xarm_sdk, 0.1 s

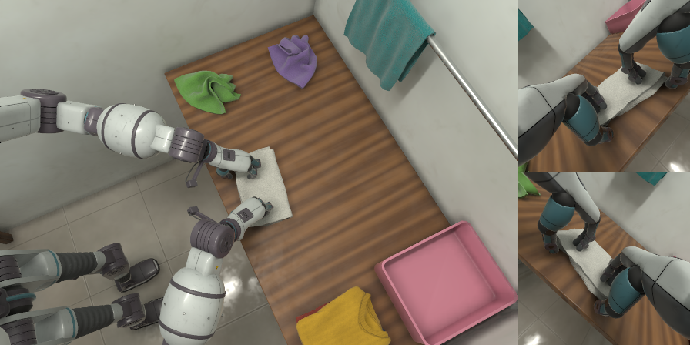R 577 -39 27, 6 1 -100, 97 23 6, 46, tips 21 24 153, 30 91 155, 6 91 154. L 605 105 26, 5 -3 -100, -94 34 -6, 47, tips 22 -25 153, 30 -92 154, 6 -92 154. Base. Camera 499 -269 1148, 14 30 -94, 90 -43 0
right.set_servo_cartesian([577.1, -38.8, 26.8, 176.5, 0.2, 103.6])
right.set_gripper_position(332)
right.move_thumb(21.2, 24.5, 153.2)
right.move_index(30.1, 91.4, 155.0)
right.move_middle(5.8, 91.3, 154.2)
left.set_servo_cartesian([605.0, 105.3, 26.3, -176.6, -0.3, -109.9])
left.set_gripper_position(332)
left.move_thumb(21.5, -24.7, 153.1)
left.move_index(29.6, -91.6, 154.5)
left.move_middle(5.7, -91.7, 154.3)
base.move(0.0, 0.0, 0.0)

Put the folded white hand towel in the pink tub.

right.set_servo_cartesian([554.2, -52.1, 24.4, 177.1, 0.0, 105.9])
right.set_gripper_position(326)
right.move_thumb(21.2, 24.3, 153.2)
right.move_index(30.1, 89.5, 154.0)
right.move_middle(5.8, 90.9, 154.6)
left.set_servo_cartesian([575.6, 93.5, 23.9, -177.0, -0.2, -107.6])
left.set_gripper_position(328)
left.move_thumb(21.4, -25.2, 153.1)
left.move_index(29.7, -91.0, 154.4)
left.move_middle(5.8, -91.3, 154.5)
